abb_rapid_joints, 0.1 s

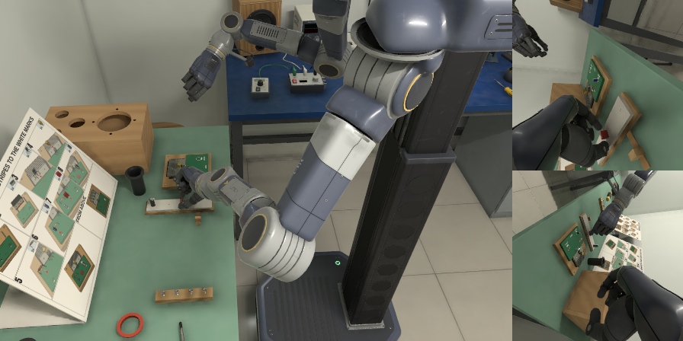R joints -73 -26 97 93 77 -74 -127, 440 -329 147, 68 -5 -73, 7 100 0, 9, tips 18 30 107, 18 64 108, 7 43 74, -10 40 66, -22 39 60. L joints 37 47 -123 81 -19 -19 22, 451 -17 31, 64 -2 -77, -2 100 -3, 10, tips 15 -29 124, 15 -64 125, 6 -43 74, -10 -40 66, -21 -39 59. Torso joints 709. Base. Camera 309 741 855, -5 -72 -69, -100 6 1
T_ROB_R: MoveAbsJ [-73.0,-26.4,97.2,93.4,76.6,-74.3,-127.4], vmax, fine, tool0;
T_ROB_R: g_MoveTo 8.7;
T_ROB_R: Set_thumb [17.5,30.1,106.7];
T_ROB_R: Set_index [17.7,64.3,108.2];
T_ROB_R: Set_middle [6.7,43.3,73.6];
T_ROB_R: Set_ring [-10.1,40.3,65.8];
T_ROB_R: Set_little [-21.6,39.1,59.5];
T_ROB_L: MoveAbsJ [36.8,46.6,-122.7,81.5,-18.5,-18.9,21.8], vmax, fine, tool0;
T_ROB_L: g_MoveTo 9.7;
T_ROB_L: Set_thumb [14.8,-29.3,124.1];
T_ROB_L: Set_index [15.4,-64.5,125.4];
T_ROB_L: Set_middle [5.8,-43.5,74.4];
T_ROB_L: Set_ring [-9.6,-40.3,66.0];
T_ROB_L: Set_little [-20.9,-38.8,59.2];
Set_torso [709.1];
Set_base [0.0,0.0,0.0];

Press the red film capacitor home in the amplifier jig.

T_ROB_R: Set_thumb [17.6,30.1,106.7];
T_ROB_R: Set_index [17.7,64.1,108.2];
T_ROB_R: Set_middle [6.7,43.7,73.2];
T_ROB_R: Set_ring [-10.1,40.2,65.2];
T_ROB_R: Set_little [-21.4,39.0,59.6];
T_ROB_L: MoveAbsJ [36.5,46.8,-122.5,81.4,-18.3,-18.9,21.9], vmax, fine, tool0;
T_ROB_L: g_MoveTo 3.3;
T_ROB_L: Set_thumb [14.8,-33.3,124.1];
T_ROB_L: Set_index [15.4,-59.5,125.4];
T_ROB_L: Set_middle [5.7,-43.4,74.4];
T_ROB_L: Set_ring [-9.6,-39.9,65.2];
T_ROB_L: Set_little [-20.7,-38.3,58.6];
